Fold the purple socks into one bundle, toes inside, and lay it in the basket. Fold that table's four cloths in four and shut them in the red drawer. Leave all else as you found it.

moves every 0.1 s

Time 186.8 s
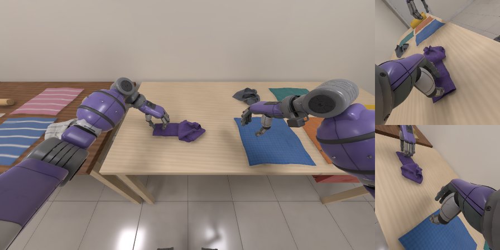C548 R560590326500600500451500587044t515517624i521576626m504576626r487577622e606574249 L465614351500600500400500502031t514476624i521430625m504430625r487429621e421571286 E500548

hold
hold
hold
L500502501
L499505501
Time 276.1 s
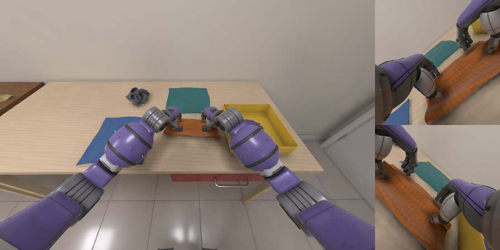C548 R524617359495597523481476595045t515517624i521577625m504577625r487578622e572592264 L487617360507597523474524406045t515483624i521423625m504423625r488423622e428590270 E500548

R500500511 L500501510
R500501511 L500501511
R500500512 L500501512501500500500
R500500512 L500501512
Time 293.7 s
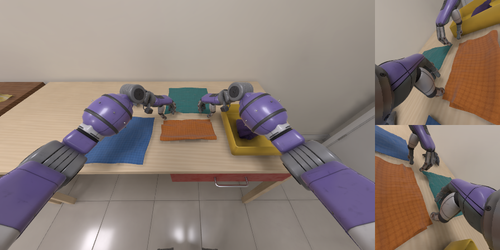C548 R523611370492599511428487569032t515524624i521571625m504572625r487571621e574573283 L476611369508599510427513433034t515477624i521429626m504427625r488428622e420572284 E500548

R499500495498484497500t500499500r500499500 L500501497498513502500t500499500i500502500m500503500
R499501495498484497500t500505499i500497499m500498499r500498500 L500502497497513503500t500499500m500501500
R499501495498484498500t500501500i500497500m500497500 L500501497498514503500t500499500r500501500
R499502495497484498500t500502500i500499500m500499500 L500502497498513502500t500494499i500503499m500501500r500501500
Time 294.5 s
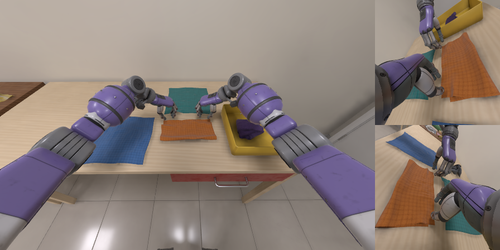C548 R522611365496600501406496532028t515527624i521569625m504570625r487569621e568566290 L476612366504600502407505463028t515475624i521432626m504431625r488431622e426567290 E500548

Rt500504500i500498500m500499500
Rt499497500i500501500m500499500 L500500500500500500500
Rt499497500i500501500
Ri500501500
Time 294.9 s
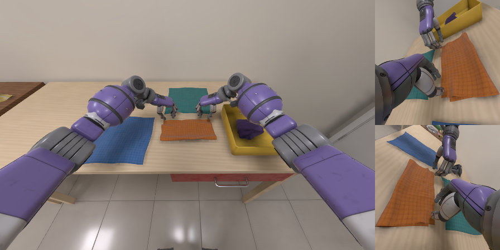C548 R523611365496600502405496532027t515527624i521569625m504568625r487569621e568566290 L476612366504600502407504463028t515475624i521432626m504432625r488431622e426567290 E500548

R500502501500499500500i500499500 L500502500500501500500
R500504501500497500500i500500501m500501500 L500504501500503500500m500499500
R500507503500496500500i500500501 L499507502500505500500
R500510504500495500500i500501500r500501500 L499509502500507500500t500501500i500499499
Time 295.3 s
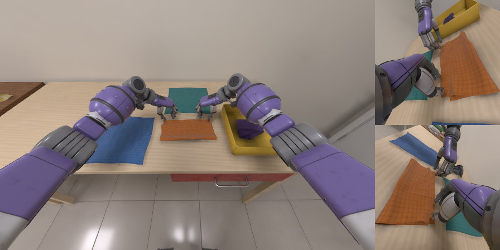C548 R523613366496600501404496529029t515525624i521569626m504569625r487569621e566566291 L476614366504600502406505467028t515475624i521432626m504431625r488431622e427566291 E500548

R500511504500494500500 L499510502500508501500i500499499
R500511504500493500500 L499510502500508501500i500499500
R500510503499494500500 L500508501500507500500
R500507502500496500500 L500506501500505500500
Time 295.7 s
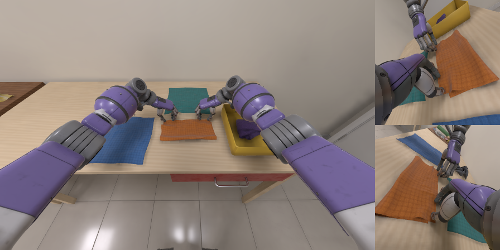C548 R523618367495600500402495520029t515525624i521569626m504569625r487570622e559561294 L475618367504600501403504478030t515476624i521430625m504431625r488431622e432564294 E500548

R500504501 L500504500500503500500
hold
L500500500
hold
R500500500
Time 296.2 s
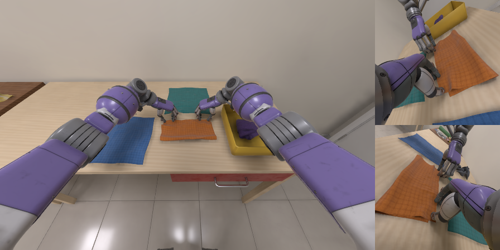C548 R523619368495600501402495519029t515525624i521569626m504569625r487570622e558561295 L475619367504600501402504480030t515476624i521431625m504431625r488431622e434564294 E500548

R500501500 L500501500
R500502500 L500502500
R499503500 L500504500
R499504500 L500504500
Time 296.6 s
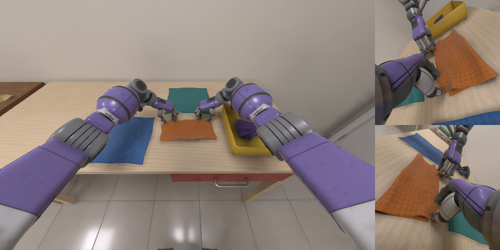C548 R523620368495600501402495519029t515525624i521569626m504569625r487570622e558561295 L475619367504600501402504480030t515476624i521431625m504431625r488431622e434564295 E500548

R500504500 L500505500
R500505500 Lt500500501
Lt500499500i500501500r500502500
Rt501499501 L500504500t501494499i500503499m500501499r500505500
Lt501491498i500505499m500502499
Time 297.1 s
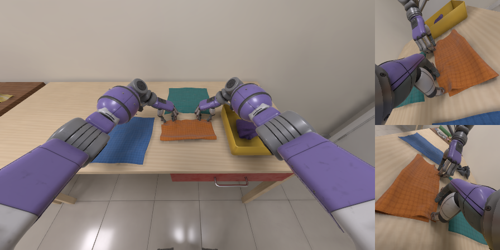C548 R523620368496600501402496519029t515525624i521569626m504569625r487570622e557560296 L476619367504600501402504480030t515476624i521431625m504431625r488432622e435564295 E500548

R500504500 Lt501493499m500502500
Li500502500
Lt500500501r500502500
Lt500502501
Lm500501500r500502500
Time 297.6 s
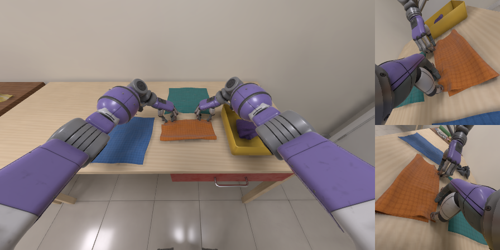C548 R523620368496600501402496519030t515525625i521569626m504569625r487570622e557560296 L476619367504600501402504480019t515469623i521435625m504433625r488437622e435564295 E500548

Rt500501500i500498500r500499500 Lr500502500
Rt500504499r500494500 Lt500502501i500499501r500501500
Rt500509498i500495499m500498500 Lt500503501r500497500
Rt501514497i500493498m500496499 L500504500t500504501i500498501m500499501r500495500
Rt501513497i500493498r500498500 Lt500502501i500501500m500500501r500497500
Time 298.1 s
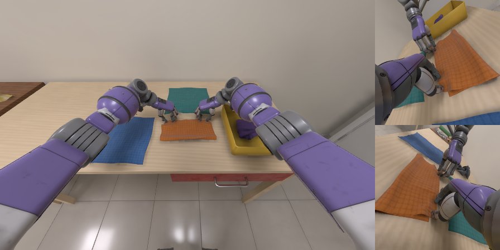C548 R523620368496600501402496519018t515532623i521564625m504567625r487564622e557560296 L476619367504600501402504480020t515469624i521434625m504434625r488436622e435564295 E500548

Rm500497499r500498500 Lt500501500r500502500
Rt500505499i500497500m500497500r500498500 Lt500495499i500505499m500502499r500505500
R500503500i500497500r500498500 Lt501489497i500507498m500503498
Rm500498500r500498500 L499504500i500507498
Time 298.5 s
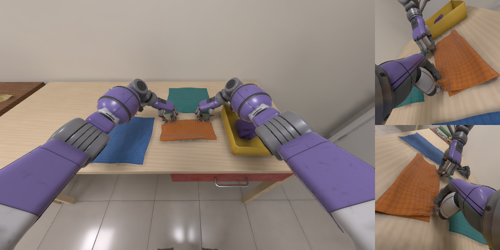C548 R522620368495600501402495519007t516540621i521560624m504563624r487562622e557560296 L476620367504600501402504480013t515465623i521439625m504435625r488439622e435564295 E500548

R501504500t500501500r500497500 Li500504499r500501500
Rt500498501i500499500 Lt500499500i500501500m500501500r500501500
Rt500496502i500500501m500500501r500498500 L499503500t499503501
Rt499495502i500501501 L499504500t499504502i500499501m500500501r500501500
Rr500499500 Lt499505502r500501500
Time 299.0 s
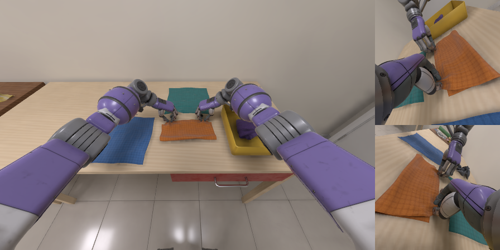C548 R522620368495600501402495519007t516539622i521560624m504563625r487559622e557560296 L476620367504600501402505480007t516461622i521441624m504437624r488440622e435564295 E500548

Rr500499500 L499505500i500498501r500501500
Rt500495502r500499500 Lt500504502r500502500
hold
Rt500497501i500500501m500499500 L498504500t500499500i500501500m500502500
Rt500498501i500499500r500499500 Lt500498500i500502500
R501504500t500502499i500497499m500498499 Lt500494498i500505499m500503499r500501500
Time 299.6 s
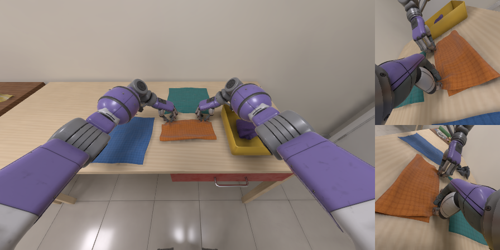C548 R522620368495600501402495519007t516538623i521560625m504562625r487558622e557560296 L476620367504600501402504480006t516461623i521441624m504438625r488442622e435564295 E500548

Rt501508498i499494498m500496499r500499500 Lt501493497i500506498m500504499
Rt501509497 L499505500t501493497r500502500
Lr500501500
Ri500493498m500499500r500499500 Lt501495499
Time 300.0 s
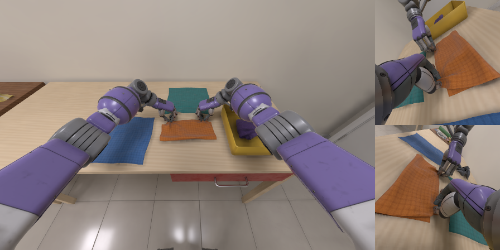C548 R522620368495600501402495519001t515542622i521559625m504558624r487556622e557560296 L476620367505600501402505480000t516458621i521443624m504442624r488444622e435564295 E500548

R501504500
Li500505499
Rm500499500 Lt500495498i500506499m500501500r500501500
R502505500
Rr500499500 Lt500494498m500501500
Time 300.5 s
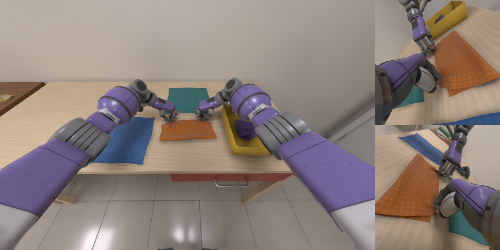C548 R522620368495600501402495519000t515544621i521558624m504557624r487556622e556560296 L476620368505600501402505480000t516458622i521443625m504443624r488445622e435564295 E500548

Rt501505499 Li500506498m500501500r500501500
L498505499499500501500
Lt500493498i499507498m500501500r500501500
Ri499493498m500499499r500499500
L499504500r500501500
R502502500 L499503500t501492497m500501500
R502499499m500499500 L499500500i500508497r500501500
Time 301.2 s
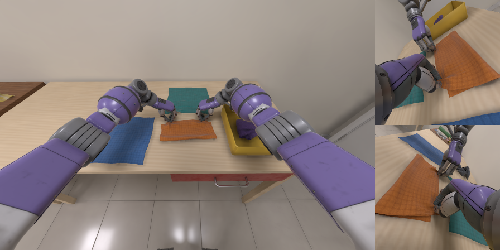C548 R522620368495600501402495519000t515544621i521558625m504556623r487554622e557560296 L476619367504600501402504480000t515457622i520443625m504444624r488447622e435564295 E500548

R502494499t502505498 L499495499
R501488498 L499489498
R500484497 L499486497
R500484497i500493498 L499486496
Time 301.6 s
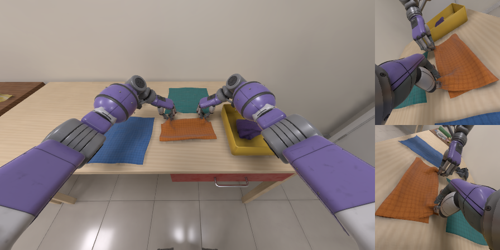C548 R522615367496600501402495519000t515544621i521557625m504556623r487554622e561562294 L475615366504600501402504480000t516457622i521443625m504445624r488447622e432564294 E500548

R501485496 L500486496
R501486495 L500486495
R500486494499499500500r500499500 L500486493
R500486493 L500486492
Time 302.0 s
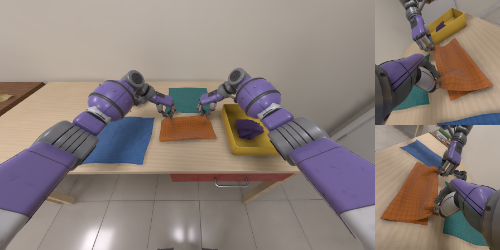C548 R523608365496600500402496518000t515544622i521557625m504556623r487553622e565563293 L476609364504600501402504480000t516457622i521443625m504445624r488447622e428564293 E500548

R500486492500500500500t501506498 L500486492
R500487492 L500486491
R500489493m500499500 L500488491
R500492493i499493498 L500492493
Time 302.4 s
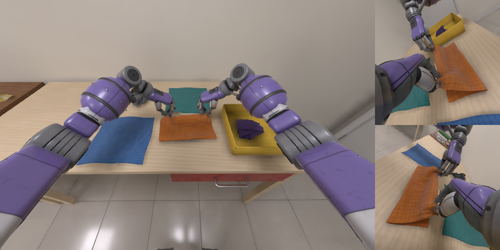C548 R523603362496600501402496518000t515544622i521557625m504555623r487553621e569564291 L475603360504600501402504480000t516457622i521443625m504445624r488447622e424565291 E500548

R500496496 L500496496
hold
R500500500t502507498i500492497
Rm500499500r500499500 L500500500
hold
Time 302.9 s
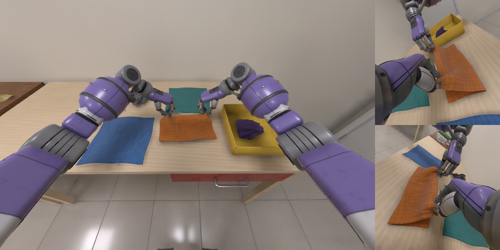C548 R523602361496600500402496518000t515544622i521556625m504554624r487552622e570564290 L475602359504600500402504480000t516457622i521443625m504445624r488447622e423565290 E500548

hold
Rt502507497
R500499499m500499500 L500499499
R500496496 L500496496
R500492492 L499492492
R500488488 L499488487
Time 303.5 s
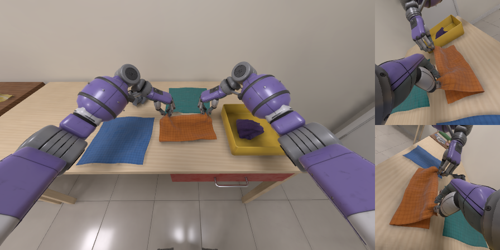C548 R522600359496600501402496518000t515544622i522556625m504554624r487552621e572565289 L475600358504600501402504480000t516457622i521443625m504445624r488447622e421565289 E500548

R500487486 L500487485
R500488484 L500488483
R500491485 L500491483
R500493484 L500493483
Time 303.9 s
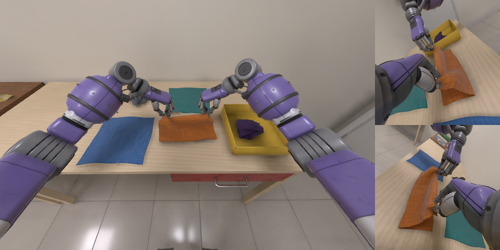C548 R522595353496600501402496519000t515544622i522556625m504553624r487552621e576566286 L475595351504600501402504480000t516457622i521443625m504445624r488447622e416566286 E500548

R500494483 L499494482
R500495483 L500495481e486501491
R500496482e512503492 L500495481
R500497482e513502491 L500497480
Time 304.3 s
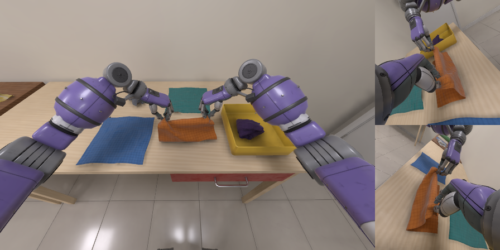C548 R522593345496600501402496519000t515544622i522556625m504553624r487552621e581568283 L475593343504600501402504480000t516457622i521443625m504445624r488447622e410566282 E500548

R500498483 L500497481
R501500486 L500499485
R501499491 L500500490
hold
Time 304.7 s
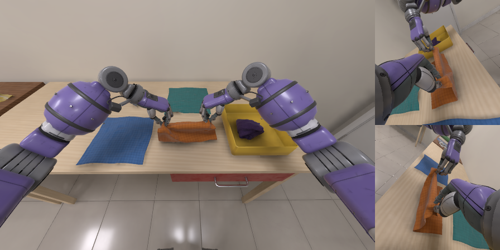C548 R522592339496600501402496519000t515544622i522556625m504553624r487552621e585570279 L475592336504600501402504480000t516457622i521443625m504445624r488447622e406568279 E500548

hold
hold
hold
hold
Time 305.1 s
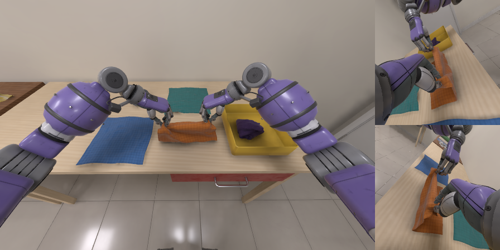C548 R522592339496600501402496518000t515544622i522556625m504553624r487552621e585570279 L475592336504600500402504480000t516457622i521443625m504445624r488447622e406568279 E500548

hold
hold
hold
hold
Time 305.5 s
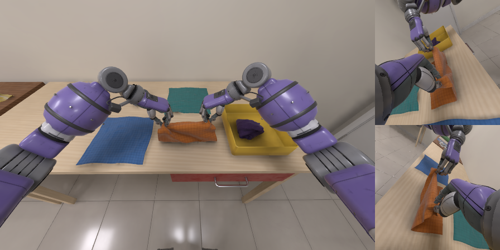C548 R522592339496600501402496518000t515544622i522556625m504553624r487552621e585570279 L475592336504600500402504480000t516457622i521443625m504445624r488447622e406568279 E500548

R500502503 L500501503
R499504506 L499503507
R499506509 L499506511
R500508512 L499508513
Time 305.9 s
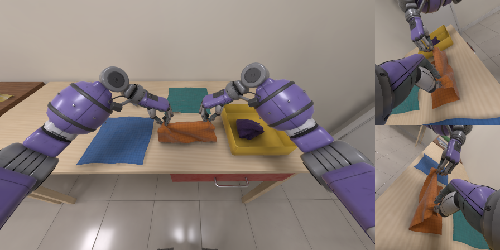C548 R522594341496600500402496518000t515544622i522556625m504553624r487552621e583570280 L475594338504600500402504480000t516457622i521443625m504445624r488447622e408568280 E500548

R500509513 L499509514
R500509512 L499510514
R500509512 L499510514
R500509513 L499510513
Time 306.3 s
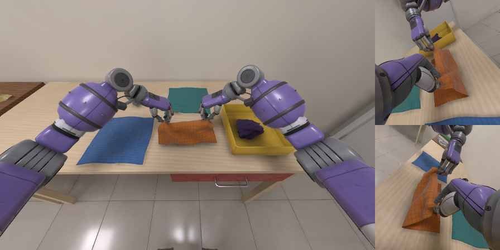C548 R522598346496600500402496518000t515544622i522556625m504553624r487552621e580569282 L475598344504600500402504480000t516457622i521443625m504445624r488447622e411568282 E500548

R500510513 L499510513
R500511512 L499510513
R500511512 L500511513
R500511512 L499511513
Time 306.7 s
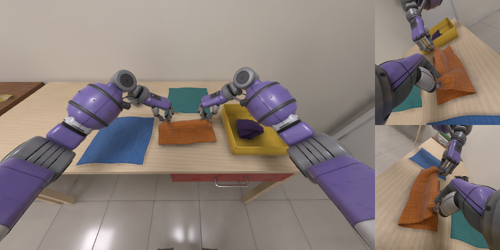C548 R522602352496600500402496518000t515544622i522556625m504553624r487552621e576569285 L475602350504600500402504480000t516457622i521443625m504445624r488447622e415568284 E500548

R500511512 L499512513
R500512512 L499512512
R500512511 L499512511
R500512510 L499512510
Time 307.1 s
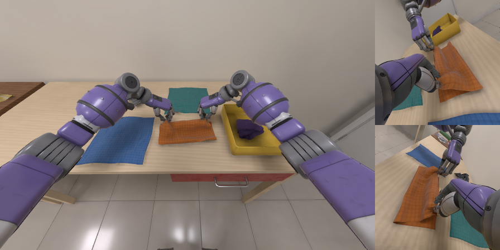C548 R522607356496600500402496518000t515544622i522556625m504553624r487552621e572568287 L474607355504600500402504480000t516457622i521443625m504445624r488447622e420568287 E500548

R501513510 L499513510
R500514509 L500514509
R500515508 L500514508
R500514507 L499514507
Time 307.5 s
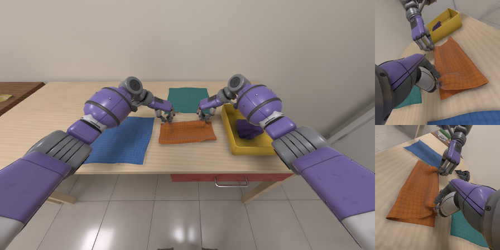C548 R522613360496600500402496518000t515544622i522557625m504553624r487552621e567567289 L474613359504600500402504480000t516457622i521443625m504445624r488447622e424568289 E500548

R501512505 L499512505
R500508503 L500509503
R500504502
R500501501 L500501501
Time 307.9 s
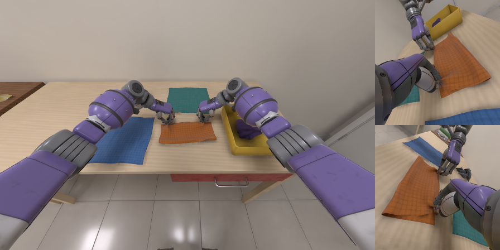C548 R522617362496600500402496518000t515544622i522557625m504553624r487552621e565567290 L474617361504600500402504480000t516457622i521443625m504445624r488447622e426569289 E500548

hold
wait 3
Rt501503499i499495498m500502500r500502500 Lt500497498i500505498m500499500r500498500
Rt500494501i499500499m500505501r500507500 Lt500505501i500499500m500496501r500494500
Rt500488502i500504500m500507501r500508500 Lt499510502i500496500m500494501r500492500
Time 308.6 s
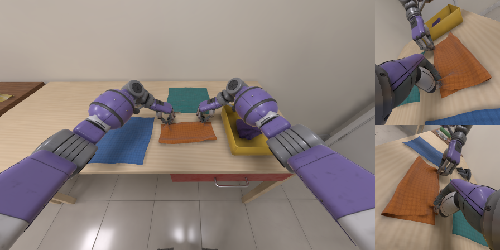C548 R522617362496600500402496518000t514543622i521557625m504556624r487554621e565567290 L474617361504600500402504480000t516459622i521443625m504443624r488445622e426568290 E500548

Rt501488502i500505500m500506501r500508500 Lt499510502i500495500m500495501r500493500
Ri500504501r500504500
Rt500496501i500503501m500503501r500504500 Lt500504501i500497501m500497501r500497500
Rt500495500i500505500m500505500r500505500 L500500500t500505500i500495500m500495500r500495500
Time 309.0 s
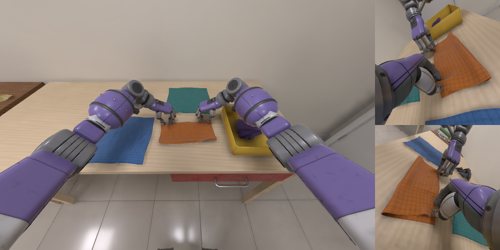C548 R522617362496600500402496518015t515531624i521562626m504562625r487562621e565567290 L474617361504600500402504480015t515468624i521438625m504438625r488438622e426568290 E500548

Li500496500
Ri500503500m500503500r500503500
Rt500498500i500502500m500502500r500502500 Lt500502500i500498500m500498500r500498500
Rt500496500i500505500m500504500r500504500 Lt500505500i500496500m500496500r500495500
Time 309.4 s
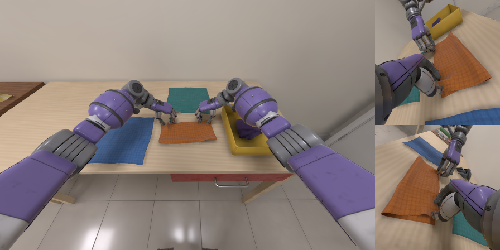C548 R522617362496600500402496518024t515527624i521566625m504566625r487567621e565567290 L474617361504600500402504480024t515472624i521434625m504434625r488433622e426568290 E500548

Ri500504500m500504500r500504500 Li500496500r500496500
Rt500497500
L500499500
R501495499 L498495499
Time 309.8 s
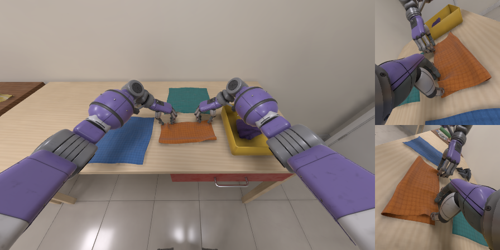C548 R522617362496600500402496518031t515524624i521570625m504570625r487571621e565567290 L474617361504600500402504480032t514477624i521430625m504430625r488429622e426568290 E500548

R502490498 L497490499
R502487498 L496487498
R502485498 L496485498
R503480497 L494480497
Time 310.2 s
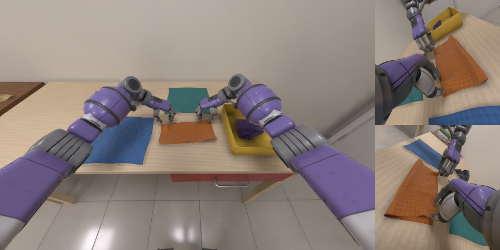C548 R523612362496600501402496518031t515524624i521570625m504570625r487571621e567566290 L473612360504600501402504480032t515477624i521430625m504430625r488429622e424567289 E500548

R504475496 L493475496
R504473496 L492473496
R503475496 L493476496
R503485498 L495485498
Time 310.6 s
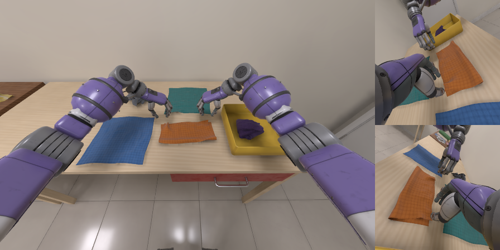C548 R524601360496600501402496518032t515524624i521570625m504570625r487571621e571564290 L469601359504600501402504480032t515477624i521430625m504430625r488429622e419564289 E500548

R501495499
L500499500
hold
R499500500t500499500 L499500500
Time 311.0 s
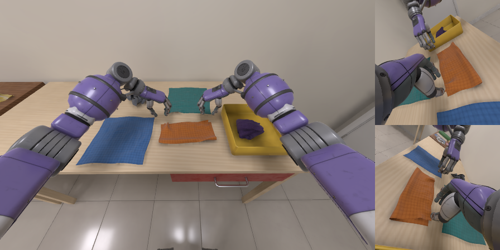C548 R525600360496600500402496518032t515524624i521570625m504570625r487571621e572564290 L469600358504600500402504480032t515477624i521430625m504430625r488429622e419564289 E500548

R495500498500499500500 L495499498500497500500
R490500494500498500500t500499500i500501500m500501500r500501500 L489497496500493500500m500499500
R483501490500496500500 L483495494500489500500e479500487
R480501488500495500500t500498500i500502500m500502500r500502500 L479494493500486501500
